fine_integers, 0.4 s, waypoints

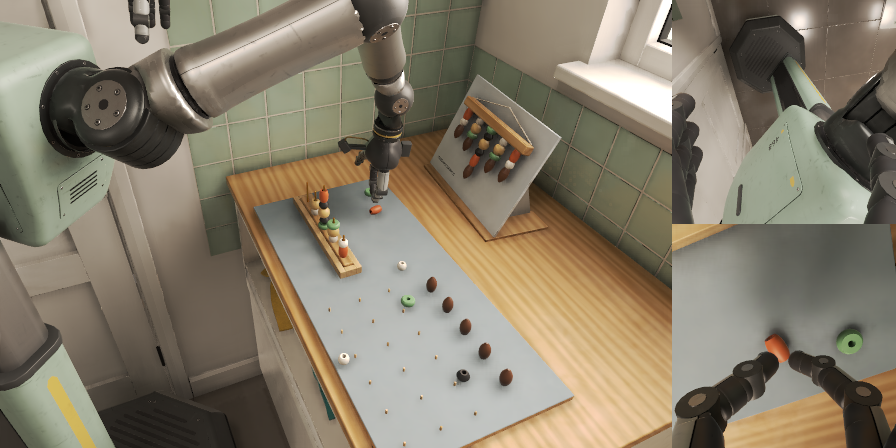R 500 -467 68, 0 11 -99, 88 47 5, 7, tips 0 -13 145, 23 102 129, 0 11 147, -23 103 129. L 227 -169 481, -22 3 -98, -82 -55 16, 126, tips 0 76 145, 23 -74 147, 0 -74 147, -23 -74 147. Camera -411 -705 728, 73 27 -63, 35 -94 1
50021,-46660,6809,-15818,-26465,-1462,692,0,-1343,14495,2303,10206,12926,0,1119,14672,-2303,10256,12911,22652,-16893,48078,26792,-14533,-3148,12610,0,7574,14486,2303,-7407,14654,0,-7407,14654,-2303,-7407,14654

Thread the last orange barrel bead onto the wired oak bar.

49902,-46913,6610,-19667,-21630,-3851,823,0,-1384,14479,2303,10245,12887,0,1144,14707,-2303,10257,12913,22657,-16877,48076,26790,-14537,-3149,12610,0,7574,14486,2303,-7408,14653,0,-7408,14654,-2303,-7407,14654
